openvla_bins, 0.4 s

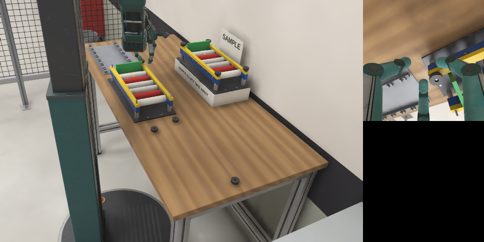R -169 -304 1579, -7 82 57, -52 46 -72, 48, tips 0 -34 152, 29 17 153, -25 14 151. Base. Camera 756, 7 -82 -57

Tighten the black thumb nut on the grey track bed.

118 138 112 128 128 128 89 128 128 128 128 128 128 126 130 128 128 128 128
